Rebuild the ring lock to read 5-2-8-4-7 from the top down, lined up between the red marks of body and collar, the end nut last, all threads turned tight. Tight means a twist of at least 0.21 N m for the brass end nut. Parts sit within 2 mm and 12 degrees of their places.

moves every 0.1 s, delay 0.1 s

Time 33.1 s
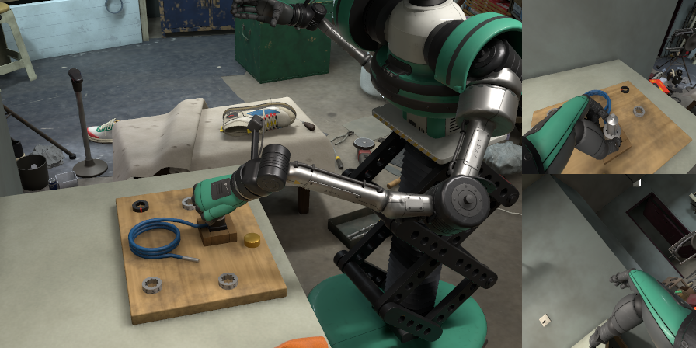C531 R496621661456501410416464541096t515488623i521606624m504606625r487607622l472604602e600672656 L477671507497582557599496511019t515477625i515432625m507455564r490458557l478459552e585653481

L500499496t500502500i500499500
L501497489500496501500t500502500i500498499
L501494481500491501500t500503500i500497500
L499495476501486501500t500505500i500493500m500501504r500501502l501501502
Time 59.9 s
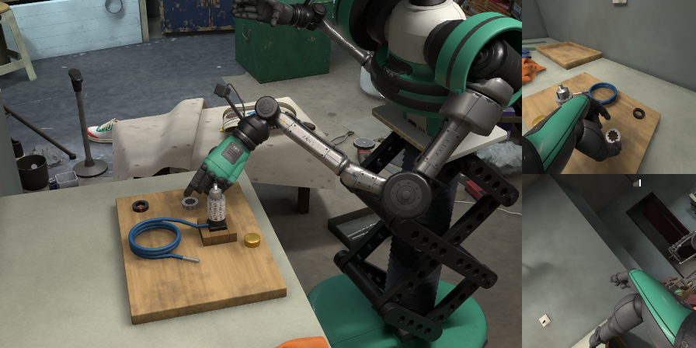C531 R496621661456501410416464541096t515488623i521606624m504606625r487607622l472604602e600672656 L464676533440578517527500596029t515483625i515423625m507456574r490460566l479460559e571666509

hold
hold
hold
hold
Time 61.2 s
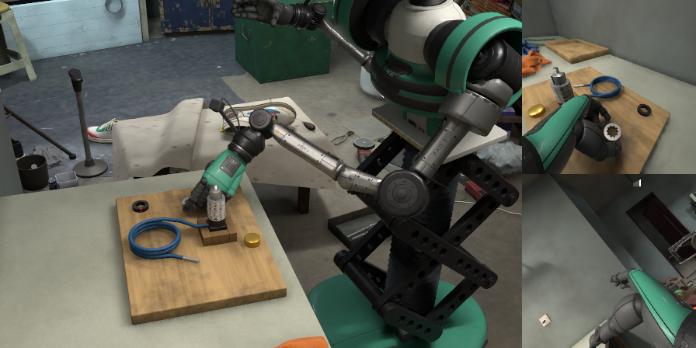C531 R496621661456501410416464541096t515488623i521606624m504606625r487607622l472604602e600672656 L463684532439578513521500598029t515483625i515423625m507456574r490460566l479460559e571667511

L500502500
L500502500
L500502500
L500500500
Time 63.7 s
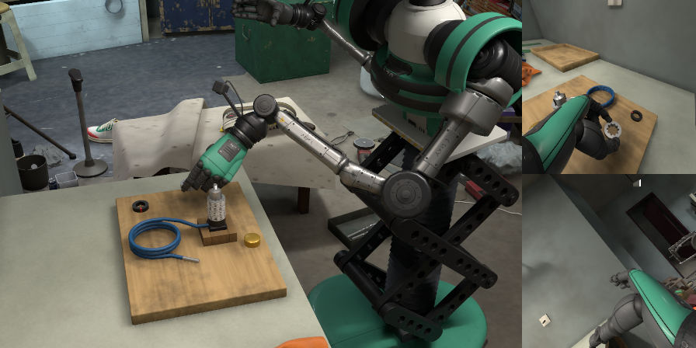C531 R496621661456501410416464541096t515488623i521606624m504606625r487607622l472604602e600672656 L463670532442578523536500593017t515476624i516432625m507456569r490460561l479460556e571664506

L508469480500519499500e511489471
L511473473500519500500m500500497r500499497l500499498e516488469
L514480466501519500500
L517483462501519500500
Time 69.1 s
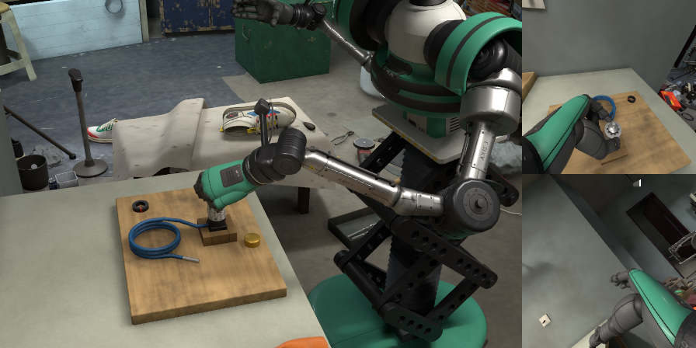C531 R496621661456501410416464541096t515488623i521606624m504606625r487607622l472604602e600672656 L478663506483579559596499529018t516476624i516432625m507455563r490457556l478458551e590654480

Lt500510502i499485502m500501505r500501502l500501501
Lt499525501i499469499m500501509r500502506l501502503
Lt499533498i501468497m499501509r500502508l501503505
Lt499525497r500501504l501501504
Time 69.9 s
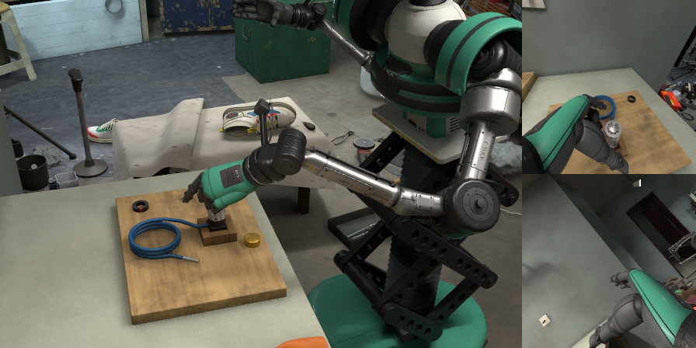C531 R496621661456501410416464541096t515488623i521606624m504606625r487607622l472604602e600672656 L478663506483579559596498529071t515512623i515394624m506457574r490459564l478461559e590654480

Lr500501501
hold
L500499500t500499501i500506502
L497489500498501500500t500494501i500513502
L491476501496502499500t500488501i500516498
L478482508494503499500t500486501i500512495
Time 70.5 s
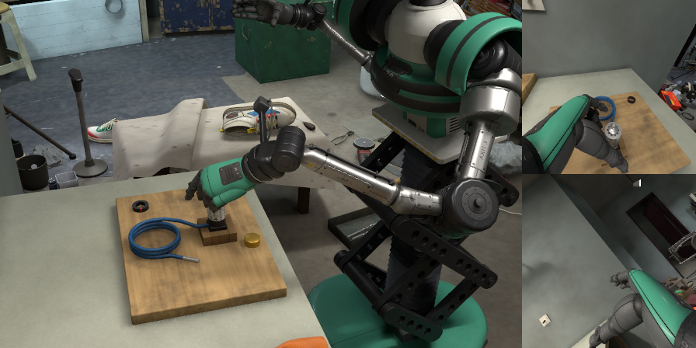C531 R496621661456501410416464541096t515488623i521606624m504606625r487607622l472604602e600672656 L477660506484580558596499528063t515509624i515405626m506457574r490460566l479461560e589654480

L465501518492503498500i500510488
L458517525492503498500i501511485
L457523527492503499500t500499497i500504493
L458526526493502499500t500495492i500503494
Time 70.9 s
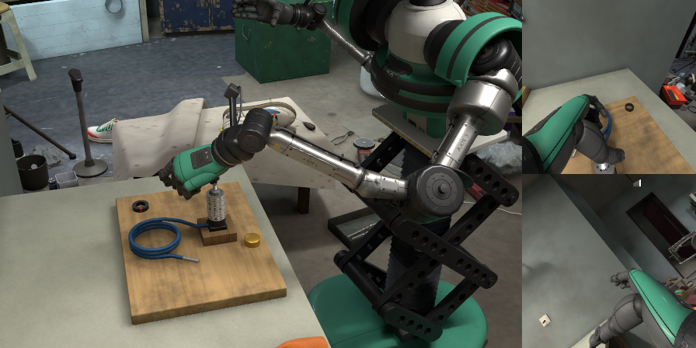C531 R496621661456501410416464541096t515488623i521606624m504606625r487607622l472604602e600672656 L464661513489586550597499524042t515496625i516422611m506457574r490460566l479461560e575650485

L459526526493502500500t501489484
L459526526493502500500t501490484
L459527526493502500500t500496496i500502499
L462528525493502500500t499504502i500500501
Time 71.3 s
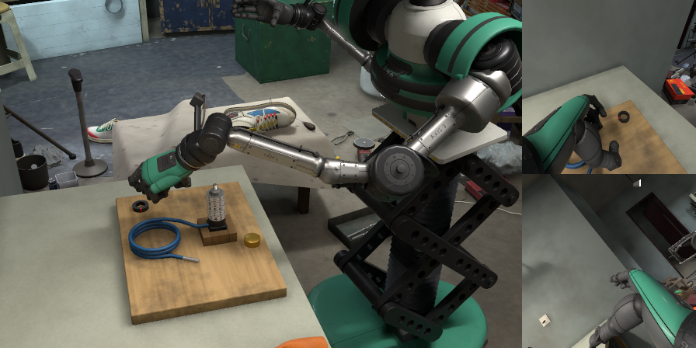C531 R496621661456501410416464541096t515488623i521606624m504606625r487607622l472604602e600672656 L447672523492590543598499520030t516484609i516423607m506457574r490460566l479461560e560646497

L467529523493502500500t500501499
L477528519495501500500t500496496i500503499m500500499r500500499l500500499
L486525514496500500500t500497496i500500499m499500500r500500501l500501500e486488523
L494517507t499499500i500501500r500500501l500500499e494494510
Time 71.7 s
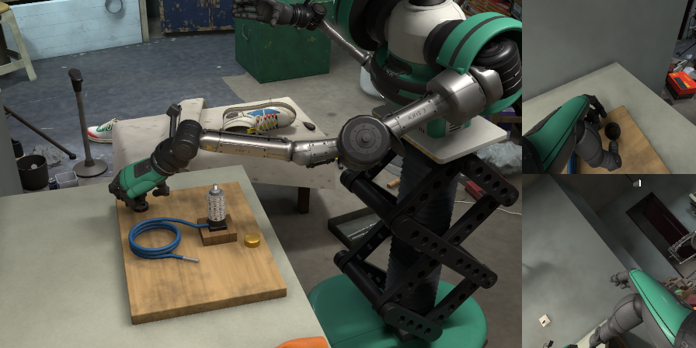C531 R495621661456501410416464541096t515488623i521606624m504606625r487607622l472604602e600672656 L436683531495593536599499517028t516484608i516425607m506457574r490460565l479461559e548639512

L498507502499500501500t501500499i500498501l500500501
Lt501500499m501500500
L500500499i500499500
hold
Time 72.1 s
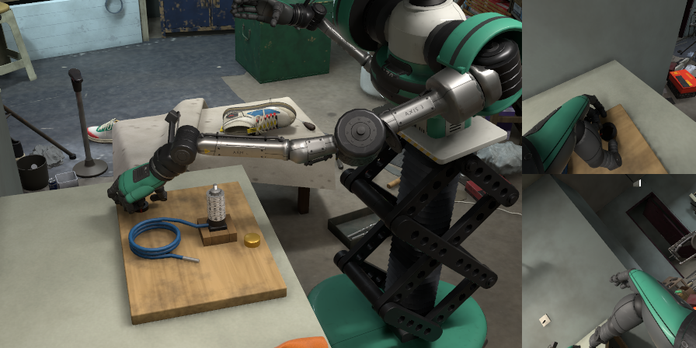C531 R496621661456501410416464541096t515488623i521606624m504606625r487607622l472604602e600672656 L435686532494593535599500517028t516483607i516423608m506457574r490460567l479461560e546637514

hold
Ll500500499
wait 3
L500502499
L500504499
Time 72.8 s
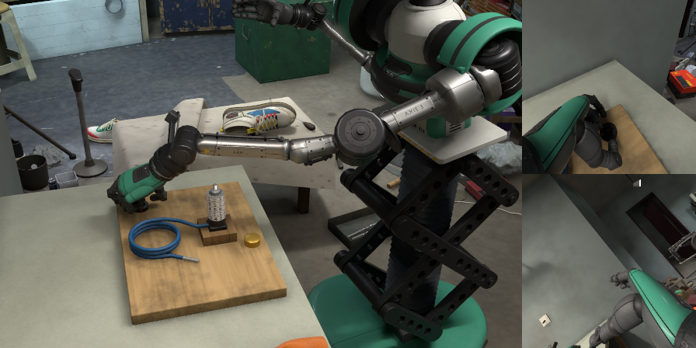C531 R496621661456501410416464541096t515488623i521606624m504606625r487607622l472604602e600672656 L434686532494593535599500517029t517483607i516423608m507457574r490460566l478461559e546637514

L500505499
L501505500500499500500e500498497
L501504500e500497497
L500503499e500497498
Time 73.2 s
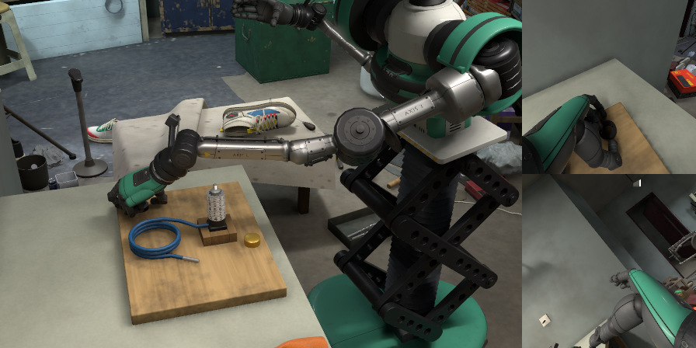C531 R496621661456501410416464541096t515488623i521606624m504606625r487607622l472604602e600672656 L435688532494594535598500518029t517483607i516423608m507457574r490460566l478461559e546637515

L500504500e499499500
Le499499500
L500503500
R500500500 L500500500
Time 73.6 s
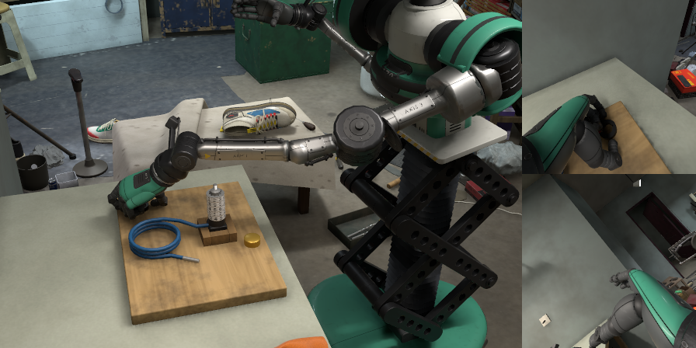C531 R496621661456501410416464541096t515488623i521606624m504606625r487607622l472604602e600672656 L435689532494593535598500518029t517483607i516423608m507457574r490460566l478461559e546636514

Lt499499500
hold
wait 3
Lt500495500i500505500
Lt501495500
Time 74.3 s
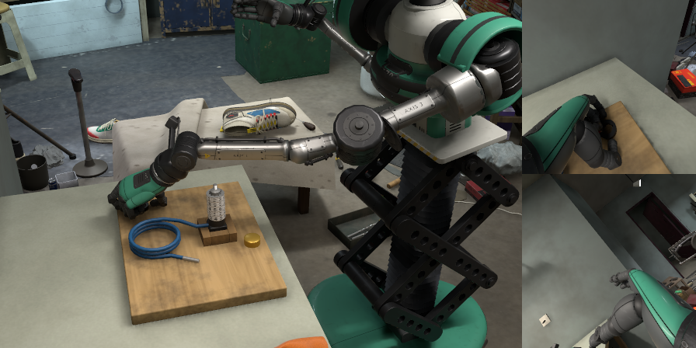C531 R496621661456501410416464541096t515488623i521606624m504606625r487607622l472604602e600672656 L435689532494593535598500518028t516483607i516423607m507457574r490460566l478461559e546636514

Li501505500
Li501505500
L500500500501500500500t500499500i501505500
Lt500501500i499500500
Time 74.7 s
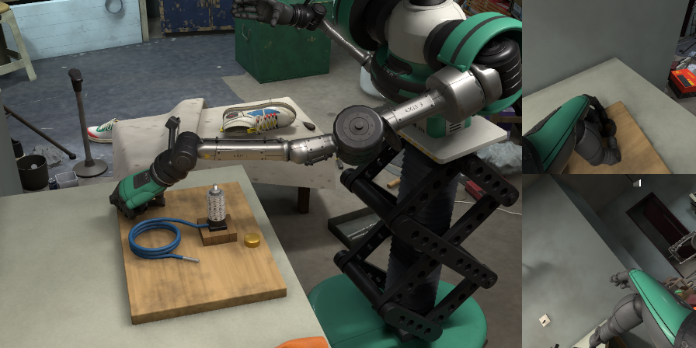C531 R496621661456501410416464541096t515488623i521606624m504606625r487607622l472604602e600672656 L434689532494593535598500518020t517478607i517430608m507457574r490460566l478461559e546636514

Lt499499499i500502499m500500499r500500499
Lt500495498i501506497m500500497r500500497l501499498
Lt500492498i501508497
L500497500m500500497r500500497l501499497
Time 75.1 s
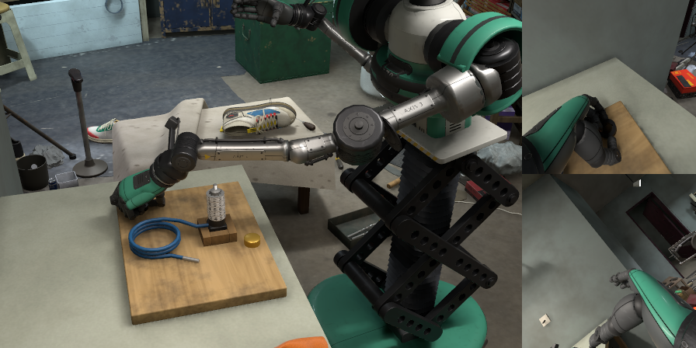C531 R496621661456501410416464541096t515488623i521606624m504606625r487607622l472604602e600672656 L434689532494593536598500518019t517478606i517432607m507457573r490460565l479461559e546636514

L501486500500496500500t501491498i502510497m500500497r500500497
L503473500500491500500m500500497r500500497l500500498
L506467498500485500500m500500497r500500497l500500498
L510468497500482500500t500491497m500500497r500500497l500500498
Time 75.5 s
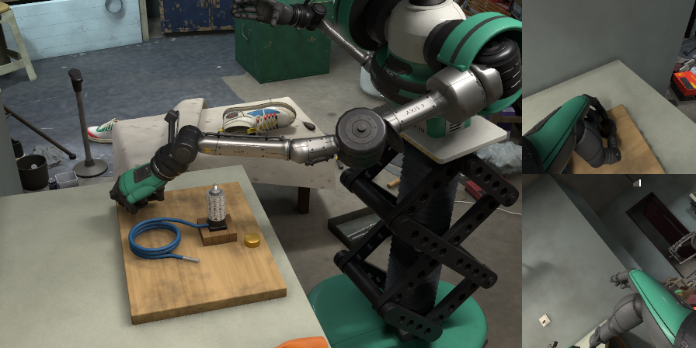C531 R495621661456501410416464541096t515488623i521606624m504606625r487607622l472604602e600672656 L435684532492593535597500523018t517477607i518432608m507457569r490460562l479460555e547636511

L514472496499480500500
L518476495499480500500m500500497r500499497l500499498
L522480493500480500500
L526482491500480499500
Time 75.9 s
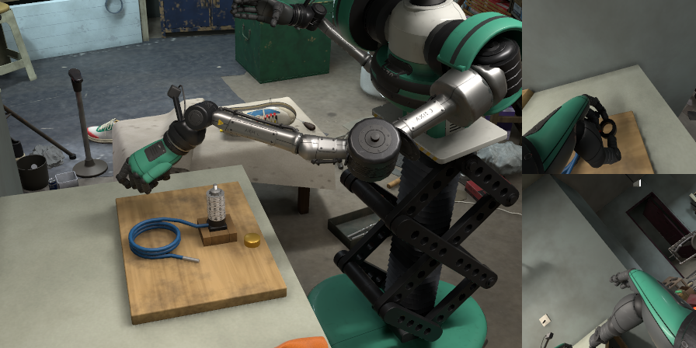C531 R496621661456501410416464541096t515488623i521606624m504606625r487607622l472604602e600672656 L440672530482593531587501548018t517477607i518432608m507457566r490460558l479459553e552637502

L530485489500480499500m500499498r500499499l500499499
L533487489500480499500
L534489489500480499500
L534488489500480499500i501511496m500499500r499499499
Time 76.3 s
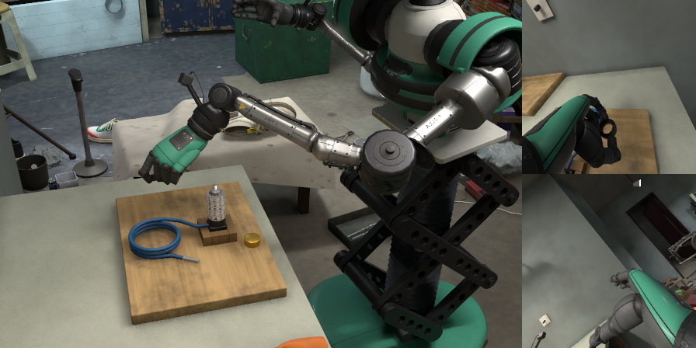C531 R496621661456501410416464541096t515488623i521606624m504606625r487607622l472604602e600672656 L451666526474593525570501571018t517477607i518432608m507456563r490458557l478458551e557640495

L534488488499480499500
L534488488499480499500
L534489488500480498500e506500493
L534489489500480498500
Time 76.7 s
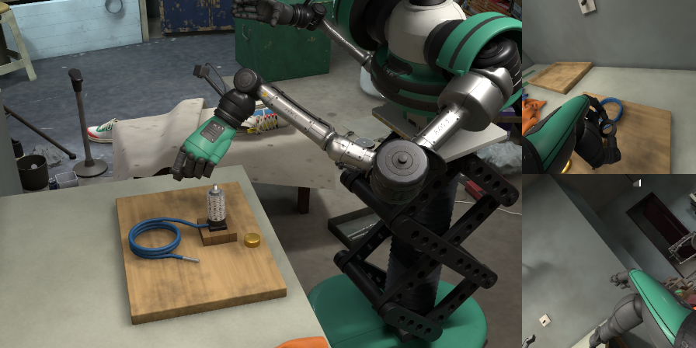C531 R496621661456501410416464541096t515488623i521606624m504606625r487607622l472604602e600672656 L465661521467593516548502588019t517477607i517432608m507455563r490458556l478458551e562642491

L533488489499480498500
L532489490500480499500e502497496
L529490491500480499500e499470482
L527492490500480498500e497441473
